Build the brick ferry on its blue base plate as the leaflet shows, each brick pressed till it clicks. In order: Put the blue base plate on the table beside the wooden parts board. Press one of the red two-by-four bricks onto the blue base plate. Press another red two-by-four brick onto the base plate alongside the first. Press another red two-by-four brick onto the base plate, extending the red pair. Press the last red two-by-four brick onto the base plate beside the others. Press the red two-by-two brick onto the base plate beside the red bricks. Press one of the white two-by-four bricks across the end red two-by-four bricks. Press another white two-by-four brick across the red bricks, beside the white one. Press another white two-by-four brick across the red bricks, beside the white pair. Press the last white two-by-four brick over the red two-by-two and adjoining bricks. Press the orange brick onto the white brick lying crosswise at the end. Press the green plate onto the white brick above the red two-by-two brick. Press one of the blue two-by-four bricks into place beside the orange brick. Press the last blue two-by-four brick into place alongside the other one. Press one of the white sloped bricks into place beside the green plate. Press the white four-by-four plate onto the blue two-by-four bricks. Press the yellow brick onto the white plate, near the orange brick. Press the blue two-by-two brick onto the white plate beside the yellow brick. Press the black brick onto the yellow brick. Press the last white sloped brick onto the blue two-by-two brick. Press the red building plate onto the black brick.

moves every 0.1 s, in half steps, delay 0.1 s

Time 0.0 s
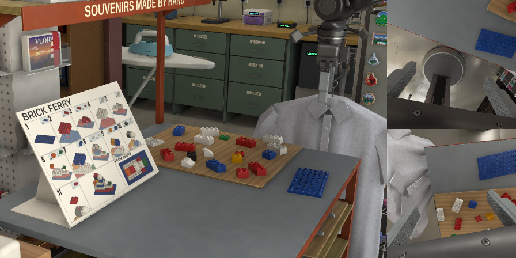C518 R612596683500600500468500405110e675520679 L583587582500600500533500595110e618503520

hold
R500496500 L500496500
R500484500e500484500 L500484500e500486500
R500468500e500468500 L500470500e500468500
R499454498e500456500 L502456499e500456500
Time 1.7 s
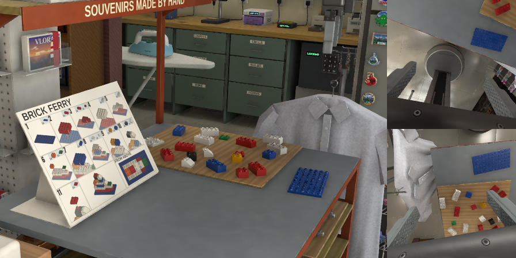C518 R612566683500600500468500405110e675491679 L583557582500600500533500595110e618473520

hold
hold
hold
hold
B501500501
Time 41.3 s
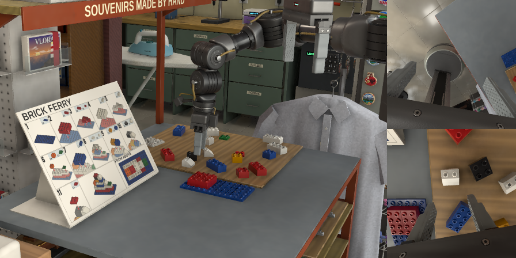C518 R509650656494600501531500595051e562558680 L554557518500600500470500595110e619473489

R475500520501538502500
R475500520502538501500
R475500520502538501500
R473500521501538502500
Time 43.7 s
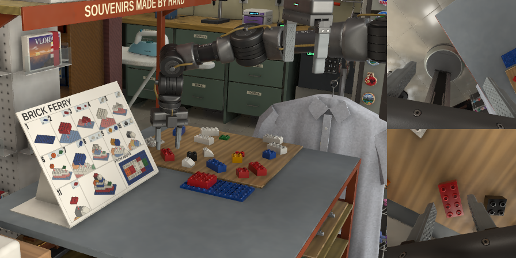C518 R485657674497600509596500527051e542569651 L554557517500600500470500595110e619472489

R500522500
R500514500
R500506500
hold
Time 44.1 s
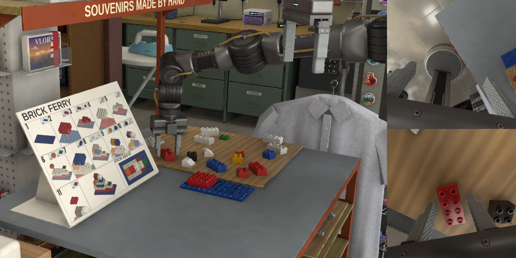C518 R484661674497600509596500527051e542572649 L554557518500600500470500595110e619472489

hold
R500500500500500500467
hold
hold
hold
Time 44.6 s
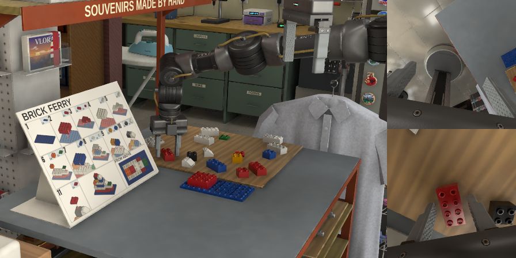C518 R484661674497600509596500527043e542572648 L554557518500600500470500595110e619472489

hold
hold
R502494499
R505474494
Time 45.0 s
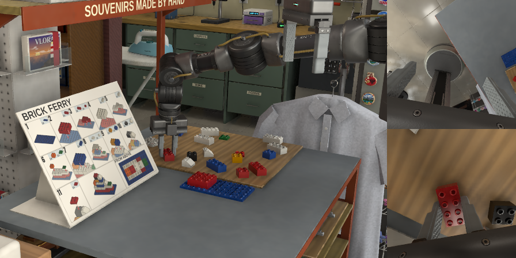C518 R484661674497600509596500527030e542572649 L554557518500600500470500595110e619472489

R509452489
R526450469500494500500
R543462449500486500500
R557476433500474500500
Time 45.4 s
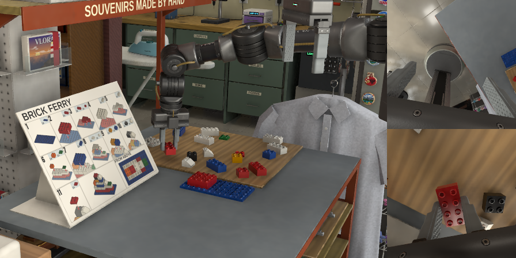C518 R489653669496599510595501531030e549564663 L554557518500600500470500595110e619472489

R564490422499466498500
R565500418499460498500
R564502422499460498500
R561502427498460499500
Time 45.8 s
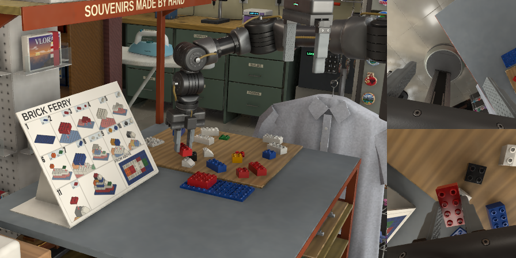C518 R500651655494599509586500552030e556562673 L554557518500600500470500595110e619472489

R560504428498458499500
R560504428499458498500
R561504425499458498500
R564504420499460498500e491498490
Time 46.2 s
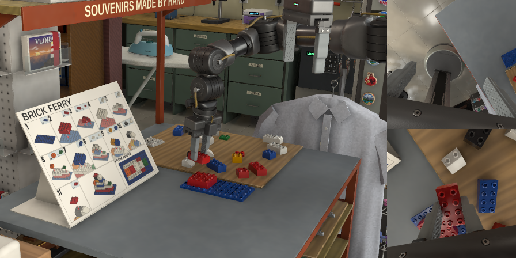C518 R512652640492599507567500574030e558563675 L554557518500600500470500595110e619472489

R568504415499462498500e482490481
R564508420500468500500e478490477
R554514436500478500500e478496475
R534514460499488498500
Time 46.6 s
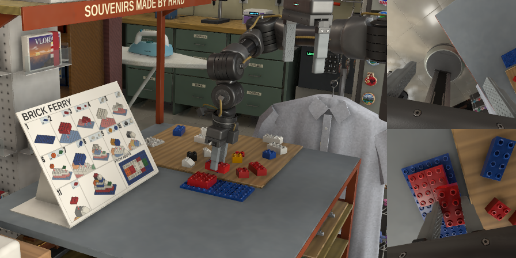C518 R525653624490599505547500588030e554561671 L554557517500600500470500595110e619472489

R514506485
hold
hold
hold
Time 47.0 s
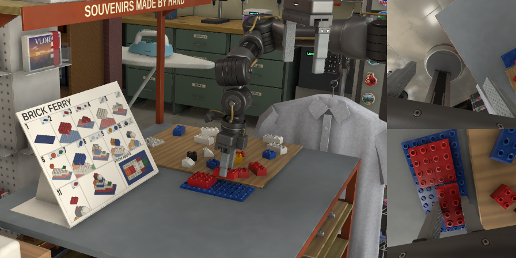C518 R528654621491600504544500590030e553562669 L554557518500600500470500595110e619473489

R499512498
R499526498
R499528498
R498522501
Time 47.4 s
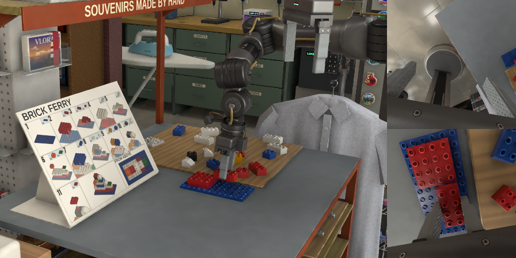C518 R528658620491600505544500590030e553564669 L554557517500600500470500595110e619473489

R499516502
R500514500
R500514500
R500516500
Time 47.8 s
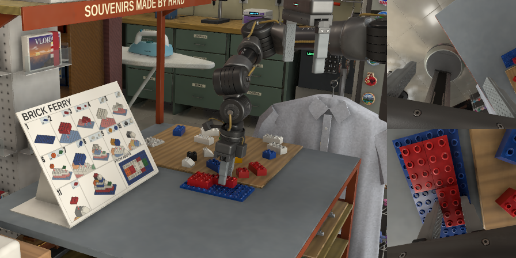C518 R528661621491600504544500590030e552565668 L554557518500600500470500595110e619473489

R500520500
R500526500
R500526500
hold
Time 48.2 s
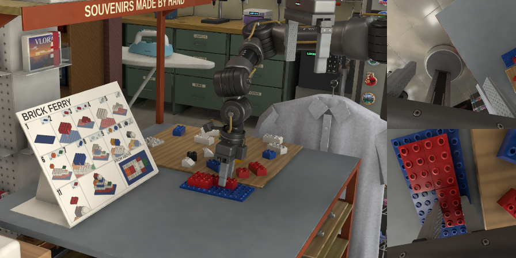C518 R528662621490599505544500590030e552566668 L555557517500600500470500595110e619473489

hold
R500510500
R500502500500500500513
R502500499
hold
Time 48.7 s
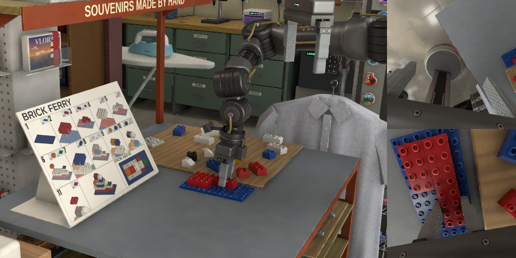C518 R528662621491599505544500590030e552566668 L554557518500600500470500595110e619473489

hold
R500494500
R501476502
R504458505
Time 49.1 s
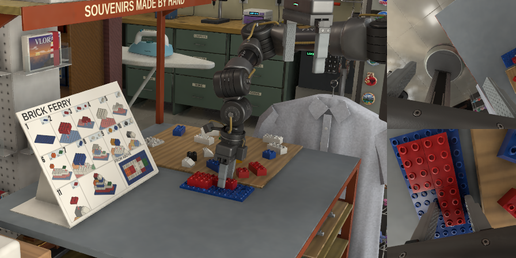C518 R528661621491599505544500590043e553565669 L554557517500600500470500595110e619473489

R515454516499506498500
R527460527499512498500
R536472537497522497500
R540484542497532497500
